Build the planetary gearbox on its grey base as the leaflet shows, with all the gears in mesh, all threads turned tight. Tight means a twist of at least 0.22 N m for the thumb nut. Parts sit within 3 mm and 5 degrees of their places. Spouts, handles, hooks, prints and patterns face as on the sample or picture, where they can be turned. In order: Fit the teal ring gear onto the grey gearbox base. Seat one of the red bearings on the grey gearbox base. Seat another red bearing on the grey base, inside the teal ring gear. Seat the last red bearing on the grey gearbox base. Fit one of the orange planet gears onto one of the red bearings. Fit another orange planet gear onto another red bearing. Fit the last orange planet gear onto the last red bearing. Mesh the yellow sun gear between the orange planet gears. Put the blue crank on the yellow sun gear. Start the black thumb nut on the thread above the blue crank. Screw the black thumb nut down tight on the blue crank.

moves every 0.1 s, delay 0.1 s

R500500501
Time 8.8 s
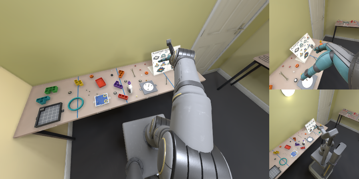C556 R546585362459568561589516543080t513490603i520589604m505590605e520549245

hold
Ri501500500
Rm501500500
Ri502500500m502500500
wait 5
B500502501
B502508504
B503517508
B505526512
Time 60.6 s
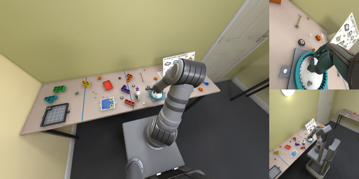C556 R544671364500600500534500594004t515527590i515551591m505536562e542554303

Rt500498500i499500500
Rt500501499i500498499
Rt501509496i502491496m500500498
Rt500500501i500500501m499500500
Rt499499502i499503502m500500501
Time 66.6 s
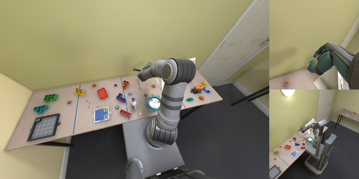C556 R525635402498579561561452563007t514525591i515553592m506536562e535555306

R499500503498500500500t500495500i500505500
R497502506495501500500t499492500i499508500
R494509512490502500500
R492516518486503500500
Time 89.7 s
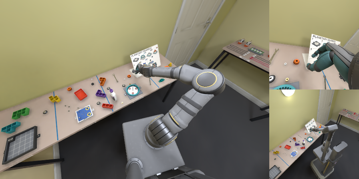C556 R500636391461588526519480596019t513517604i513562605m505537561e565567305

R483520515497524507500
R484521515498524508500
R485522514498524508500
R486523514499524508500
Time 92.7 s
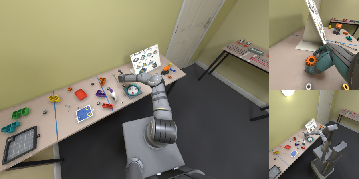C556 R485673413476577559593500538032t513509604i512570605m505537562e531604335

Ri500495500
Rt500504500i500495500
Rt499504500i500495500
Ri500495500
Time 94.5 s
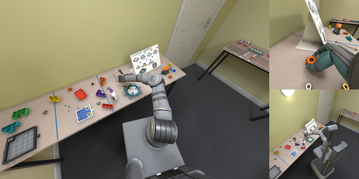C556 R485673413476577559593500538018t513518604i512559605m506537555e531604335

R501479496t500509498i501492498m500501499e507491499
R503469488500502500500t500507499i501493499m500501499
R505460478500502500500
R507457464500503500500t501508499
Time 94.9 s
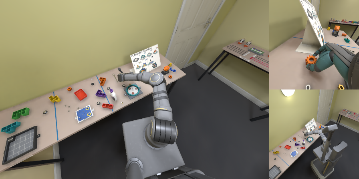C556 R485666411477576560593500536018t512518604i512559605m506538553e534599334

R509459452500503500500t501509498i501491498
R511466442499504500500t501510498i501490498e525468488
R512475436499504500500t501511498i502489498e524473487
R513484433499504500500e521479488
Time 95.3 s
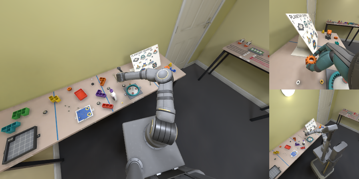C556 R487654399478576561594500534017t513518604i512559605m506538553e540590331

R513493431500504500500e516484490
R513502430500504499500e512490493
R512510432500504499500e503489495
R512520438e493492498
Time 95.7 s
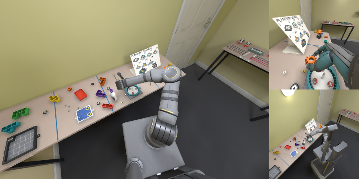C556 R492651374481576562596500529017t513518604i513559605m506538553e546584327

R510528448499503500500e485493501
R507531463499503500500e480498504
R505527478e482501504
R503518490
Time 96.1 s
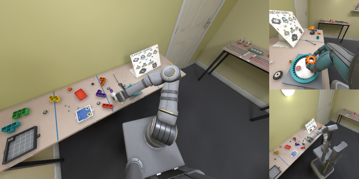C556 R494660358483576562596500527017t513518604i513559605m506538553e541582328

hold
Rt501509499i500491498
Rt501505499i500495499
Rm500500501
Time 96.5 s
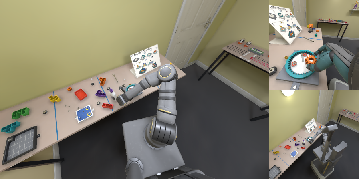C556 R495663356483577562597500526017t513518604i513559605m506538553e540583328

Rt501504499i500496499m500500502
R500500501499502500500
R500500502498503500500
R499501503497507500500t501505499i501495499m500499501
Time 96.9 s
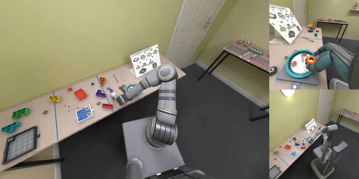C556 R495663356484577562597500525018t513518604i512559605m506538555e540583328

R499502504496511500500
R498503505494514501500e488501502
R498504505493515501500e486500502
R499504505494514501500t500505499
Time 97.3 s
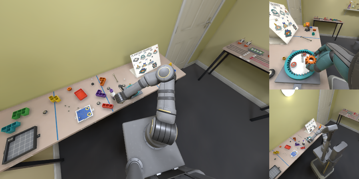C556 R495664358491580560599501513018t514518604i513559605m506537556e537584329

R499504503495512501500
R500504502497508501500
R500506501
R500508501
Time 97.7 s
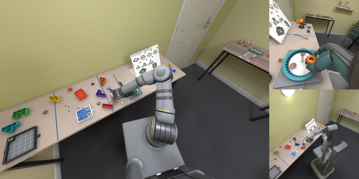C556 R494666358497583556600503500018t514518604i513559605m506537556e535585330

R500510501
R501510500
R501510500
R500508500t499506499i501494499
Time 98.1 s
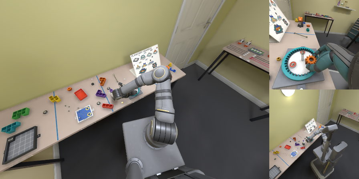C556 R494668359498583556600503500018t514518604i513559605m506537556e534587331

hold
R500504500t499507499i501493499m500501499
Rt499508499i501492499m500501498
Rt499509499i500491498
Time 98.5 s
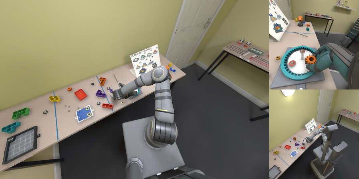C556 R494670359498583556600503500018t514518604i513559605m506537555e533588331

Rt499511499i500490498
Rt500508499i501492499
R500501500t500503500i501497500
R500499500t500499500i501500500
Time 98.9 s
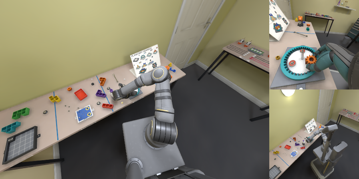C556 R494670359498583556600503500018t513518605i513559605m506538554e533588331

R500495501t500498500i500501500
R500492502500500499500t500498500i500502500
R500488502500500498500
R500487502500500497500t500499500e496490496
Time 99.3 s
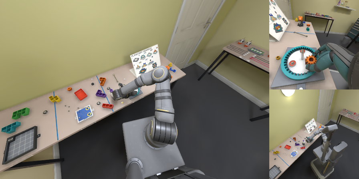C556 R494669359498583556600503500021t513516605i514562606m506538554e534587331

Re497492497
Ri500502500m500499504
R501498500i499502500m500499506
Rm500499506
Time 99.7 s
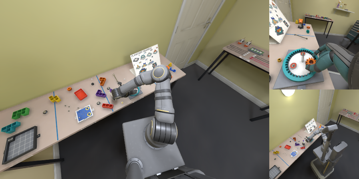C556 R494666359500583556600500500022t513515605i514562606m506537554e533585330

Rm500500505
hold
Rt499506500i500493500
Rt499512500i500488500
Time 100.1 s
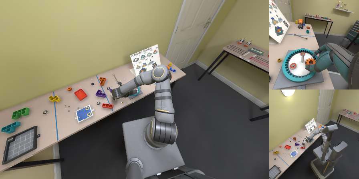C556 R494666359500583556600500500022t513515605i513564606m506537562e533584330

Rt500506499i501494499
Rt502519495i503482494m500500498
Rt500503500i500496500m500500501
hold
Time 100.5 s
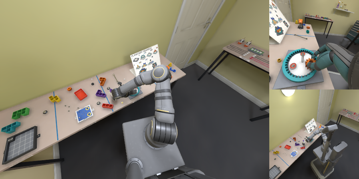C556 R494666359500583556600500500000t514530603i515548603m506537561e533584330

Rt500497501i499504501
Rt501516494i502484493m500500498
Rt500500501i500501500m499500500
Rt499497501
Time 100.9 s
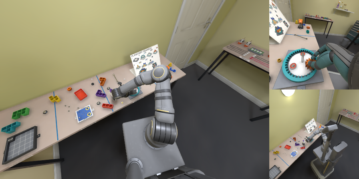C556 R494666359500583556600500500000t513531603i514547603m506537562e533585330

Rt499494502m500500501
hold
hold
hold
hold
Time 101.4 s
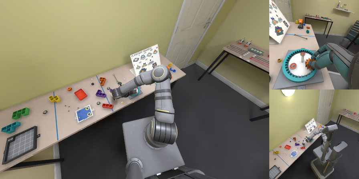C556 R494666359500583556600500500003t512528604i513551605m505537562e533585330

hold
R500502500
R501504500501500500500
R501506500
R501507500
R501509500
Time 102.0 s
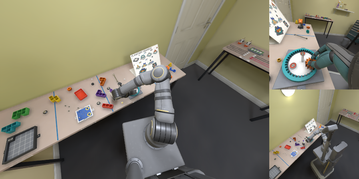C556 R494667359500582557600500500003t514528604i514551605m505537562e532585330

R500510501
R500511502t497499500i499501501
R500512502
Rt496498500
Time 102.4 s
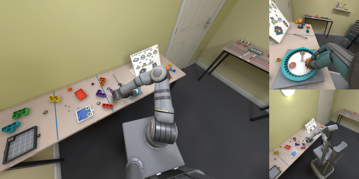C556 R494668359500582557600500500002t515528604i514549605m505537562e531586331

hold
Rt495498500i498503501
R499511502i498504501
Rt494499501
Rt493499501i497505502
R499507502t493491501i497512501
R500499502t492483500i496520500
R499492501498499501500t492474499i496529499
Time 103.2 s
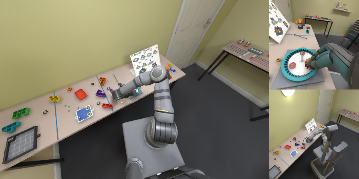C556 R494667359501582558600500500002t515528604i513550605m505537562e531586331

R499485500499496500500t494473498i498529498
R494477501500491500500t501487498i501507499
R487473507501486500500t504500500i502496501
R478471516502481500500t504505501i502493501
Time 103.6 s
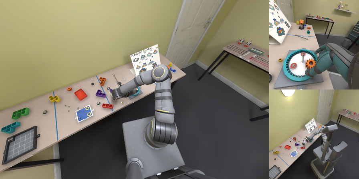C556 R493663359497582556600500505041t509503603i511576604m505537562e533581328

R472471524502478500500t503505501i501495501e503485492
R468474530502476501500
R466478534502475501500i500499500
R465480537502475501500
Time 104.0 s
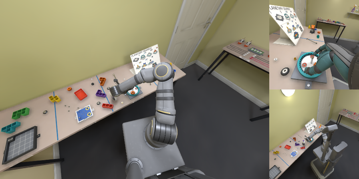C556 R485655365485582556597500526033t512507604i513570605m505537562e534577326

R465483537502474501500
R465484538502474501500
R465486539502474502500e503504502
R465487539502475502500e503507504
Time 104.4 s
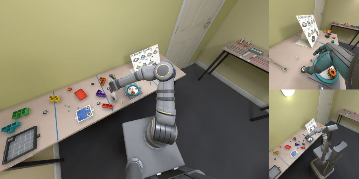C556 R473649377469581551586500552032t513508604i513570605m505537562e534575325

R466489537502476502500
R470491532502479502500
R476493525502484502500
R484496517501489501500
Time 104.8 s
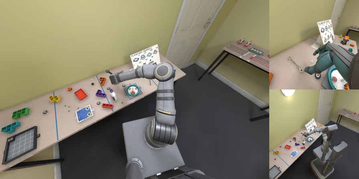C556 R461645390454579541567500574032t513508604i513570605m505537562e534578327

hold
hold
hold
hold
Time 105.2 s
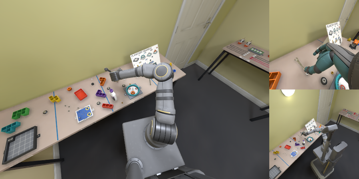C556 R458644393451579538562500579032t513508604i513570605m505537562e534579327

hold
B503507506
B507518516
B512532526
R497501500500500500500 B516543535
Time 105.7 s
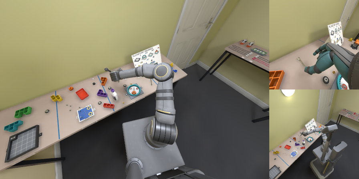C556 R457644393451578538561500579032t513508604i513570605m505537562e533579327

B520552543
B521557549
B522559551
R500499500 B521558549
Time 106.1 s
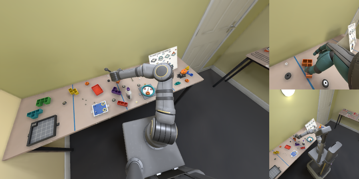C556 R457645393451578538561500579032t513508604i513570605m505537562e529579328

B520554545
B517546539
B514536531
B509524521
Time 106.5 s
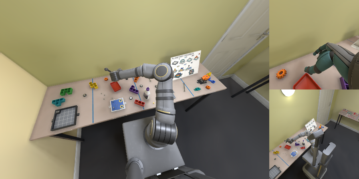C556 R458644393451578538562500579032t513508604i513570605m505537562e532579327

hold
hold
hold
hold
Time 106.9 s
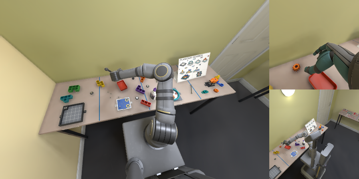C556 R458644393451578538562500579032t513508604i513570605m505537562e534579327

hold
hold
hold
R498504504500498500500
R494510509500495500500
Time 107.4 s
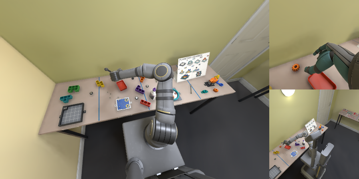C556 R457644393451578538561500579032t513508604i513570605m505537562e533579327

R488521517501490501500
R483530524501486501500
R480538528501483501500
R479540528501482502500
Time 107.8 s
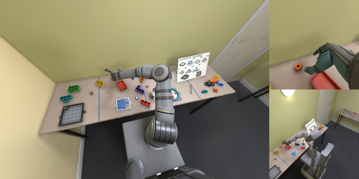C556 R453651398446578533552500585032t513508604i513570605m505537562e531586331

R482534522501485502500
R486526515501489501500
R492515508
R496508504500497500500
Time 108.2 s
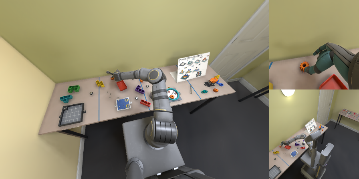C556 R447662405441577525538500592032t513508604i513570605m505537562e528594333

hold
hold
hold
hold
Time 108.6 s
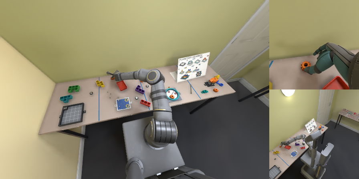C556 R446663406441577523537500593032t513508604i513570605m505537562e527595333

R497504501
R493509502e494512502
R489518504500500501500
R487523505
R489524504
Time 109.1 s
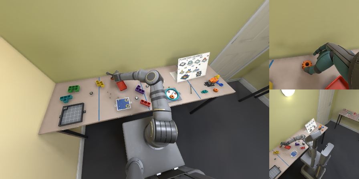C556 R444667406440577523537500593032t513508604i513570605m505537562e525600334

R492521503
R497513501
R499507500
hold
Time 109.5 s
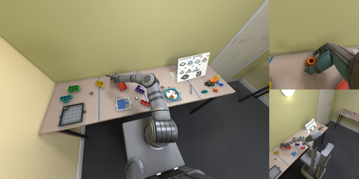C556 R442673407440576523537500593032t513508604i513570605m505537562e522604334

hold
hold
Rt500503500i500497500
Rt500505500i500495500
Rt500505500i500495500
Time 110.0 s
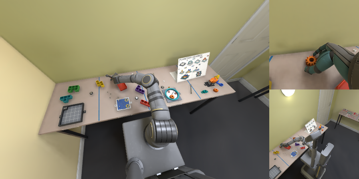C556 R441674407440576524537500593030t513509604i513569605m505537562e521604334

Rt500504500i500495500
Rt500504500i500495500
Rt500504500i500495500
Rt500504500i500495500
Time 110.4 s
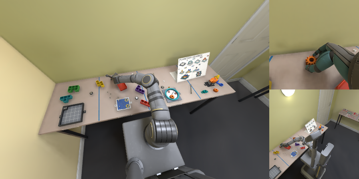C556 R441674407440576524537500593021t513515604i513562605m505537562e521604334

Rt500504500i500495500
Rt500503500i501497500
Rt500507499i501493499m500500498
Rt500511498i501490497m500500497
hold
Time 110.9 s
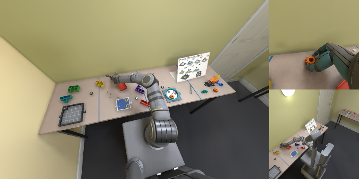C556 R441674407440576524537500593019t513517604i513559605m505537561e521604334

Rt501512498i501488498m500500497
Ri501489498
Rm500500497
hold
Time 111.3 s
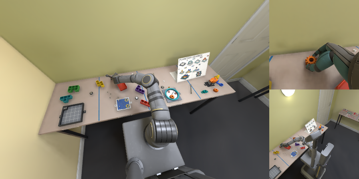C556 R441674407440576524537500593018t513517604i512559605m506537557e521604334

hold
R501496501m500500498
R501492501
R500486500
R500480500m500500498
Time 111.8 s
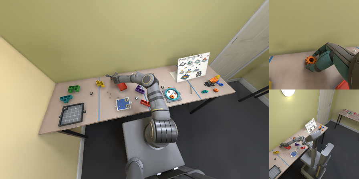C556 R442672407440576524537500593018t513517604i512559605m506537555e522603334

R501469500
R501457500
R501445499500499500500e510469495
R501437499m500501499e511467493
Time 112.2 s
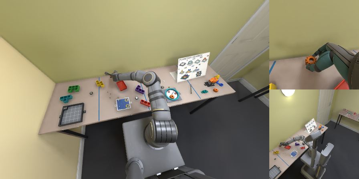C556 R442662407440576524537500593018t513517605i512559605m506537553e524595333

R502434499e511468492
R502432499e509468490
R502431498e508470489
R502432497e507472489
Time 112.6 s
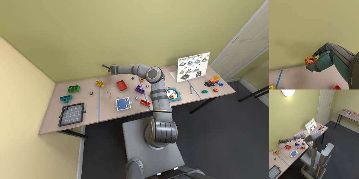C556 R442641407440576523536500593018t513517605i512559605m506538552e527585330

R502435497
R502440497
R502452498
R502465498
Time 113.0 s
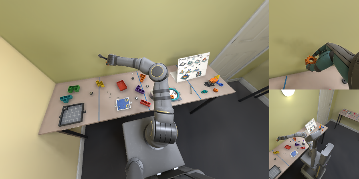C556 R442620406440576523536500593018t513517605i512559605m506538552e528577327

R502480499
hold
hold
hold
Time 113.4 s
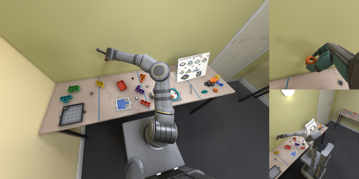C556 R443614406440576523536500593018t513517605i512559605m506538552e528576326

hold
B499499500
B498495501
R501499500 B495489503
B492483504
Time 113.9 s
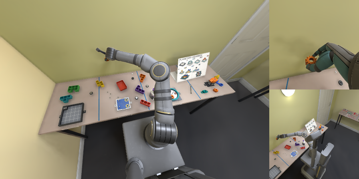C556 R443614406440577523536500593018t513517605i512559605m506538552e530576326

B490478505
B488472506
B485467508
B483462509
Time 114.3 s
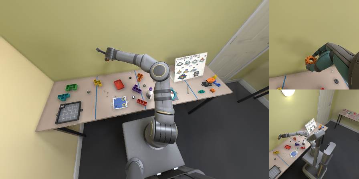C556 R443614406440577523536500593018t513517605i512559605m506538552e531576325

B481458510
B479453511
B477448512
B475445513
